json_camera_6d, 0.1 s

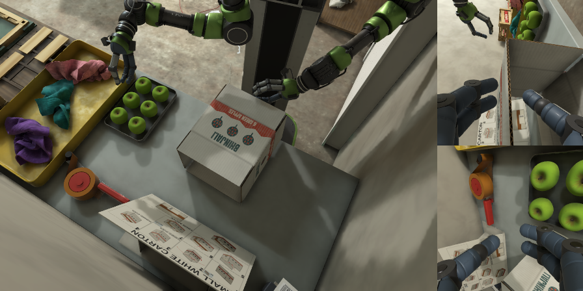R -329 -224 1035, -14 92 38, 33 -31 89, 24, tips 0 -21 145, 12 20 147, -12 20 147. L 135 -178 1074, -98 17 8, 14 42 90, 29, tips 0 24 146, 12 -23 147, -12 -23 147. Base. Camera 1062, -1 -44 -90
{"right": {"position": [-0.329, -0.224, 1.035], "rotation": [-0.933, -0.248, 0.262, 0.333, -0.314, 0.889], "gripper": 0.024, "thumb": [0.000, -0.021, 0.145], "index": [0.012, 0.020, 0.147], "middle": [-0.012, 0.020, 0.147]}, "left": {"position": [0.135, -0.178, 1.074], "rotation": [-0.122, -0.893, 0.432, 0.143, 0.415, 0.898], "gripper": 0.029, "thumb": [0.000, 0.024, 0.146], "index": [0.012, -0.023, 0.147], "middle": [-0.012, -0.023, 0.147]}, "base": [0.000, 0.000, 0.000]}

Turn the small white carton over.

{"right": {"position": [-0.330, -0.225, 1.036], "rotation": [-0.932, -0.247, 0.263, 0.334, -0.313, 0.889], "gripper": 0.024, "thumb": [0.000, -0.021, 0.145], "index": [0.012, 0.020, 0.147], "middle": [-0.012, 0.020, 0.146]}, "left": {"position": [0.127, -0.160, 1.064], "rotation": [-0.122, -0.892, 0.434, 0.144, 0.417, 0.897], "gripper": 0.030, "thumb": [0.000, 0.024, 0.146], "index": [0.012, -0.023, 0.146], "middle": [-0.012, -0.023, 0.146]}, "base": [0.000, 0.000, 0.000]}
